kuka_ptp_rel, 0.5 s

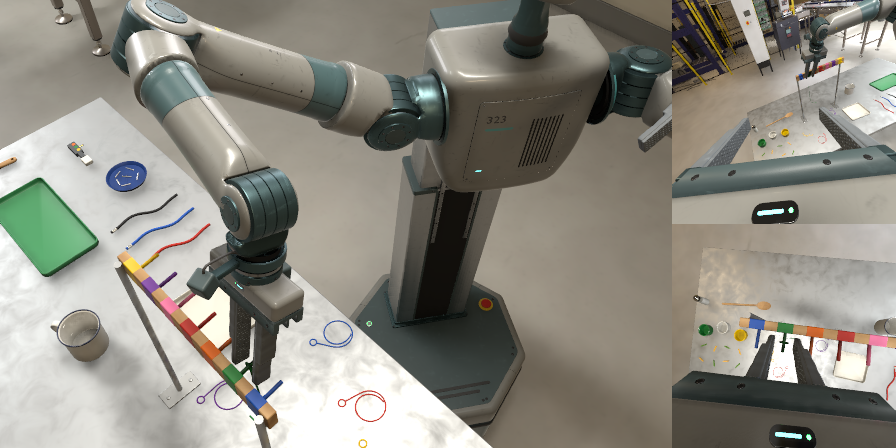R joints -4 122 13 110 -73 77 84, 506 -531 1305, 25 -17 -95, -82 -55 -12, 34. L joints 96 26 -29 115 -83 89 21, 480 15 1548, 32 -82 -47, -94 -31 -10, 128. Torso joints 809. Camera 889 -480 2076, -61 11 -79, 18 98 0

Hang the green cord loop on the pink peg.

R: PTP_REL {A1 0.07, A2 -0.04, A3 -0.05, A4 0.01, A5 -0.04, A6 -0.01, A7 -0.02}
R: GRIP(28.2)
